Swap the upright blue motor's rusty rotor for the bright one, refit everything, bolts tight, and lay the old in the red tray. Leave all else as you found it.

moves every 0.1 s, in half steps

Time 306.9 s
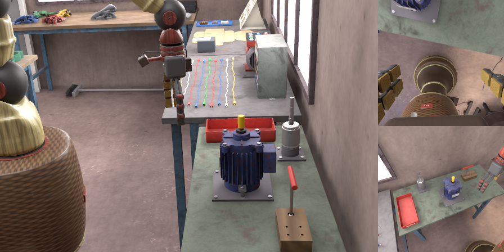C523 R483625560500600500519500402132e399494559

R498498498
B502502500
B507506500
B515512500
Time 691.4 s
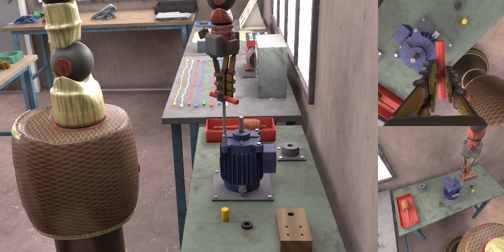C523 R517617578500600500419500441013e430493597

R498498500500612500500
R498498500500614500500
R498498500500614500500
R498498500500612500500
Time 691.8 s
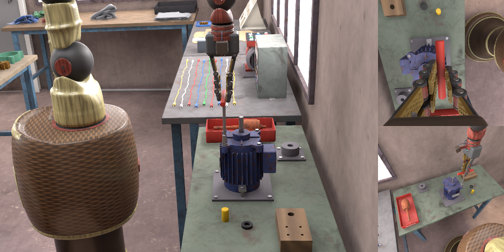C523 R517617578500600500402500520013e430493597

R498498500500612500500
R498498500500612500500
R498498500500612500500
R498498500500612500500
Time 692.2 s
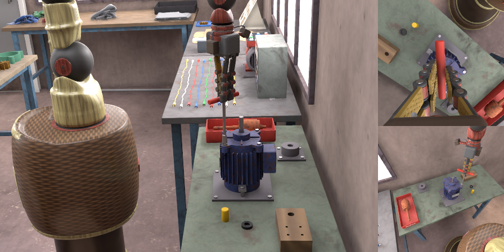C523 R517617578500600500448500585013e431493597

R498496500500606500500
R498486500500568500500
R498476500500518498500
R498476498500458498500
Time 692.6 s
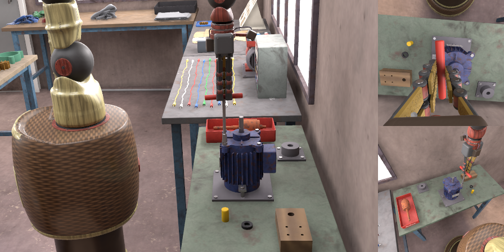C523 R517616578500600500495500600014e429492597

R496486501500412500500
R498496500500392500500
R500498500500388500500
R498496500500388500500
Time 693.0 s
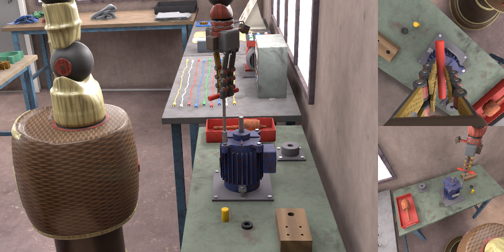C523 R517614578500600500438500578013e429492597

R496496501500388500500
R496496501502388500500
R496496501502388500500
R498496498500388500500
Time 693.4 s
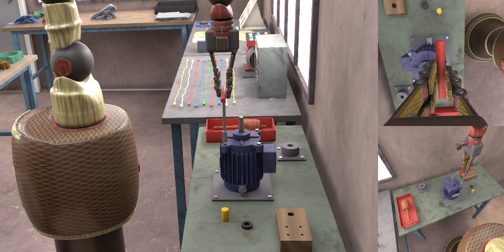C523 R517614578500600500400500508013e429492597

R498496498500388500500
R498496500500388500500
R498496500500388498500
R498498500500388498500
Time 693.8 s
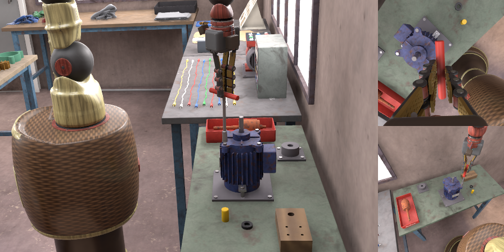C523 R517614578500600500434500425013e429492597

R496496501500388500500
R498496500500388500500
R498496500500388500500
R498496500500388500500
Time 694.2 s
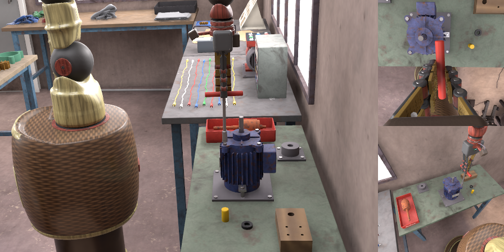C523 R517614578500600500499500400013e429492597

R498496500500388500500
R498496500500386500500
R498498500500386500500
R498496500500388500500
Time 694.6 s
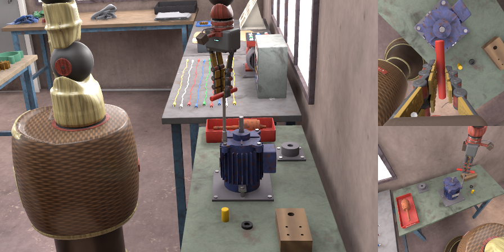C523 R517614578500600500580500439013e429492597

R496496501502388498500
R496496501502388498500
R496496499500388500500
R498496500500388500500
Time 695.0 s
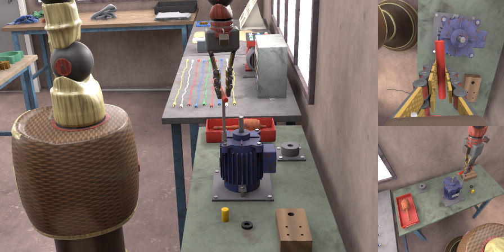C523 R517614578500600500600500506013e429492597

R500496500500394500500
R498496500500432498500
hold
R496496501
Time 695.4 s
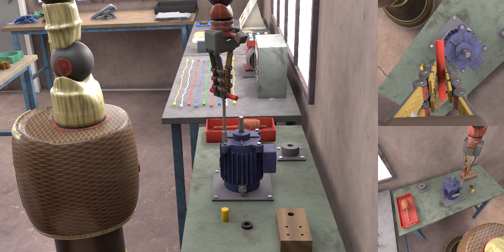C523 R517614578500600500578500562013e428492597

R498496500500500500500
hold
hold
R498502500
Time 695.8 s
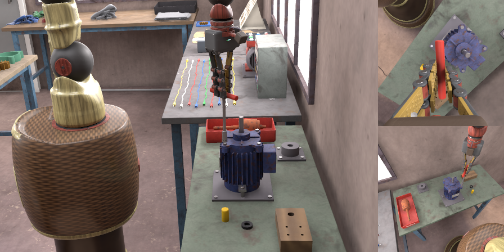C523 R517614578500600500578500562013e429492597

R498506498
R498512498
R498512500
R498508500
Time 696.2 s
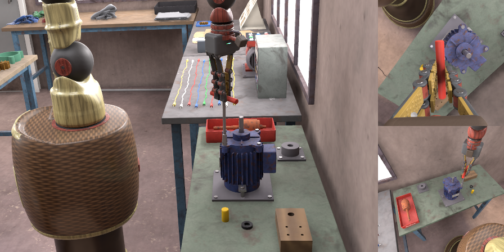C523 R517617578500600500578500562013e430493597

hold
hold
R496500501500544500500
R496500501500588500500
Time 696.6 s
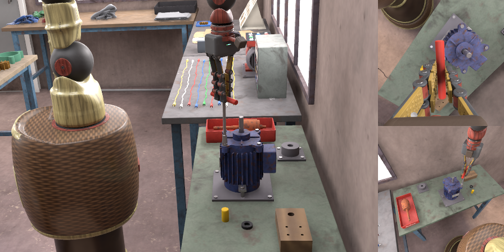C523 R517617578500600500580500560013e430493597

R498498500500606500500
R498498500500608502500
R498498500500608502500
R498498500500608500500
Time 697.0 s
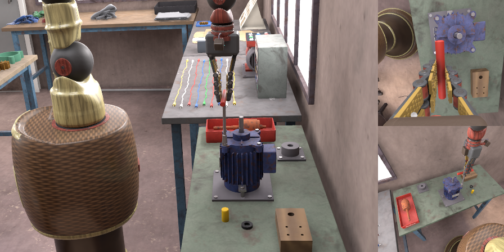C523 R517617578500600500598500478013e430493597

R496500501500608500500
R496500501500608500500
R498500500500608500500
R498498500500608500500
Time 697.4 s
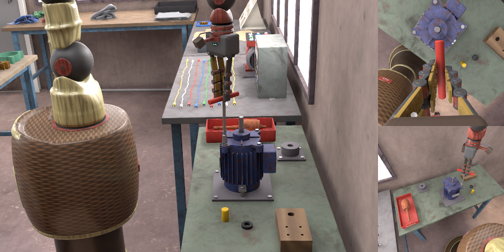C523 R517617578500600500553500415013e430493597

R498498500500608500500
R498498500500608500500
R498500500500608500500
R498498500500608498500
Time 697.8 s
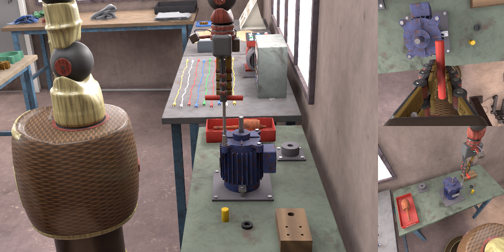C523 R517617578500600500477500403013e431493597

R498498500500608498500
R498498498500608500500
R498498498500608500500
R498498498500608500500
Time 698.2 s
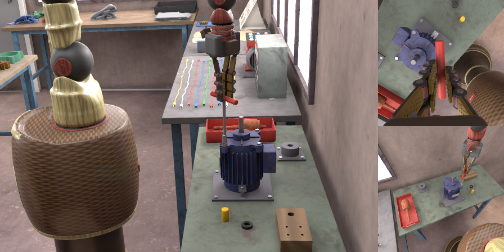C523 R517617578500600500415500448013e431493597

R498498500498608498500
R498498500498608500500
R498498500498608500500
R498498498500608500500
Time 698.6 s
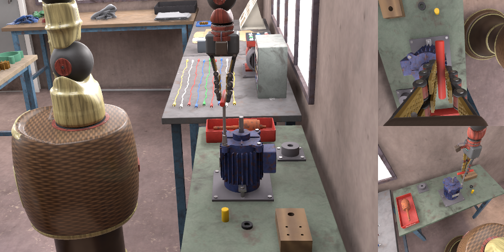C523 R517617578500600500401500514013e431493597

R498498498500608500500
R498496500498602500500
R498486500498564500500
R496476501500518500500
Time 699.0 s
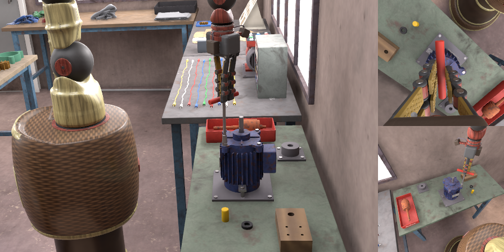C523 R517617578500600500436500577013e430493597

R496478501500464500500
R498488500500422498500
R498496500500402500500
R498496500500400500500
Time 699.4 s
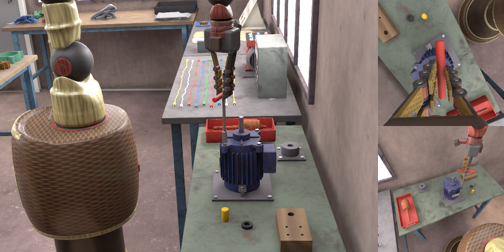C523 R517614578500600500410500544013e429492597

R498496500500400500500
R498498500502400500500
R498496500502400500500
R498496498500402500500
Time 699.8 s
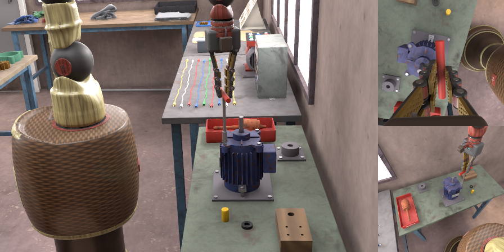C523 R517615578500600500402500481013e429492597

R498496498500400500500
R496498501500400500500
R498496500500400498500
R498496500500406498500
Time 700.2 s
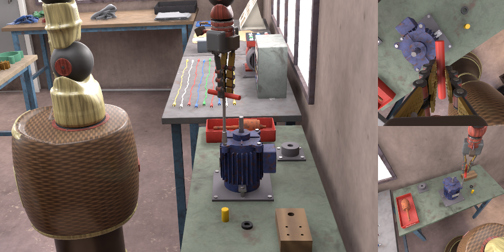C523 R517615578500600500447500415013e429492597

R498496500500440500500
hold
R498496500
R496496501500500500500
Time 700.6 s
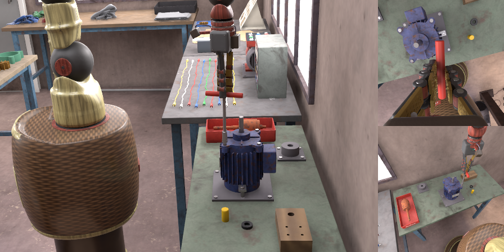C523 R517615578500600500471500404013e429492597

R496496501
hold
R498500500
R498506498
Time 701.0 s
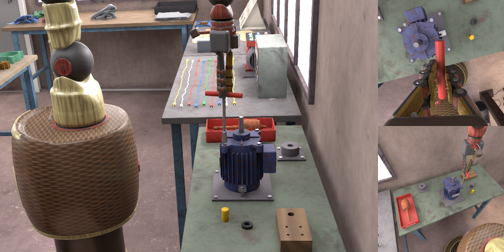C523 R517615578500600500471500404013e429492597

R498512498
R498512500
R498506500
hold
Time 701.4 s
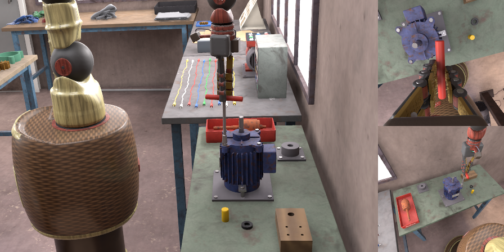C523 R517617578500600500471500404013e430493597

hold
R498500500500542500500
R498500500500584500500
R498500500500602500500
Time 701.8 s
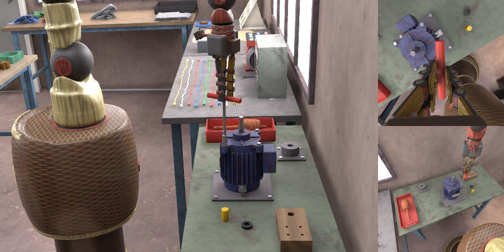C523 R517617578500600500437500422013e431493597

R496500501500604500500
R496498501500604500500
R498498500500604500500
R498498500500606500500
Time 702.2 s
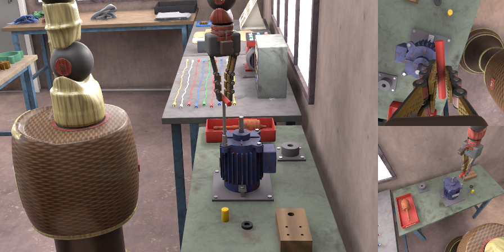C523 R517617578500600500403500476013e430493597

R498498500500606500500
R498498500500608500500
R498498498500602500500
R498498498500566500500
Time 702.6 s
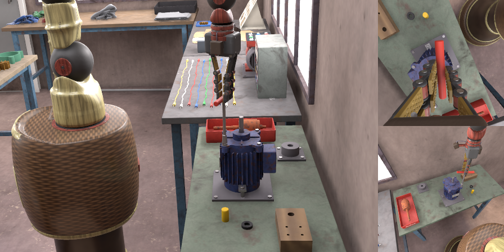C523 R517617578500600500414500552014e430493597

R498498498500530500500
hold
hold
R498498498500492500500
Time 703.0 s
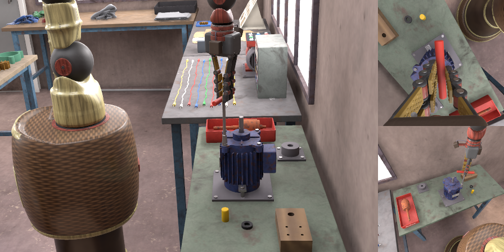C523 R517617578500600500416500555014e430493597

R498496498500480500500
R498482498500482500500
R499468496
R514472484500494500500
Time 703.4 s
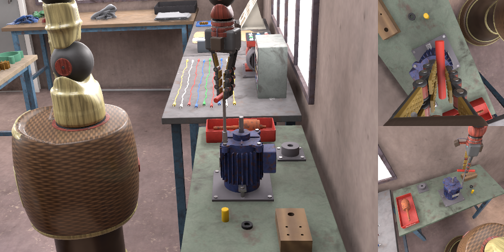C523 R517614578500600500412500547013e429492597

R530488467500490500500
R549500445500486500500
R564504428500484498500
R568510422500482498500
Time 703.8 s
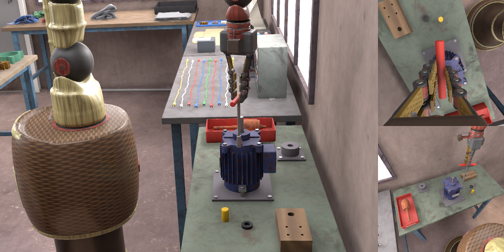C523 R529614565499600501407499537013e439495592

R568520422500482498500
R564534426498480498500
R561546431498480498500
R559554433498480498500
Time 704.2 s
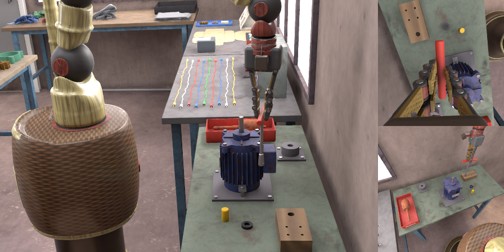C523 R542621551499600501403499525013e455503583

R557556435498482498500
R555558435497482496500
R554556440499482496500
R545548449500484498500
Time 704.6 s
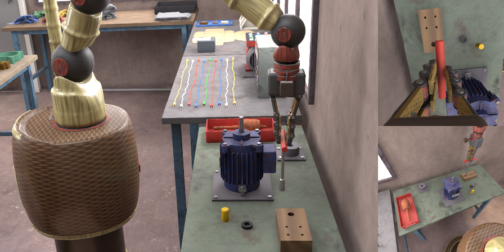C523 R555636536499600501401499511013e469515574

R535544463498488498500
R519546479498492498500
R507548493
R500540500
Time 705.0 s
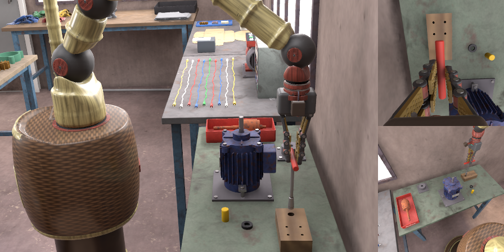C523 R560646531499600500400499506013e476524569

R498526500
R496510503
hold
hold
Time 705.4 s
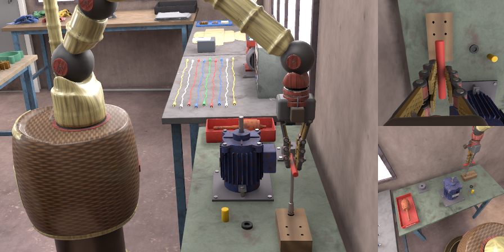C523 R560649532500600500400500506013e477526569

hold
R498496500
hold
R498498500
R498500502500500498500
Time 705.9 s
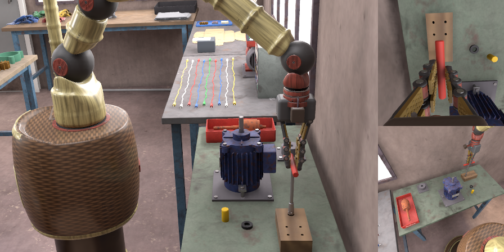C523 R560650531500600500400500506013e477526568

R498504502
R498506502
R496506503
hold
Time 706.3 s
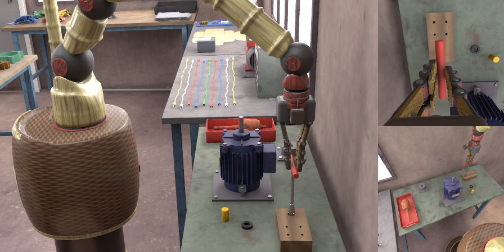C523 R560650531500600500400500506013e478526568

hold
R498502502500508500500
R499500504500512500500
R497498505500496500500
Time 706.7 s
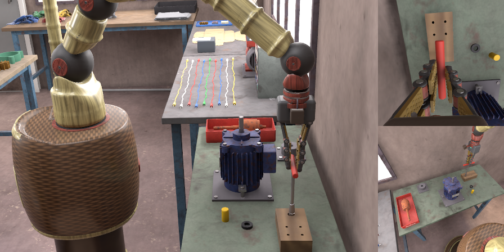C523 R560650532500600500401500510013e478526568

R495498505500480500500
R493498505500496500500
R492498503502516500500
R492498501502504500500
